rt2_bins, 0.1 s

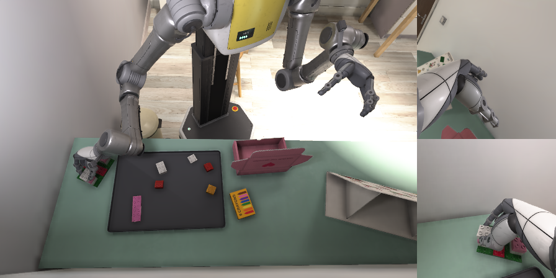R 229 -765 73, 31 -42 -85, -83 -56 -2, 14, tips 15 30 134, 19 71 135, 7 48 68, -11 46 60. L 525 15 440, 47 -86 -20, -88 -46 -10, 104, tips 9 10 133, 25 -112 135, 6 -113 135, -11 -113 131. Base. Camera 677 -520 943, -38 25 -89, 47 88 5

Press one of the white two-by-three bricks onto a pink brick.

0 128 128 127 128 128 128 255 128 128 128 128 128 128 128 128 128 128 128 128 128 128 128 128 128 128 0 128 128 128 128 128 128 128 128 128 128 128 128 128 128 128
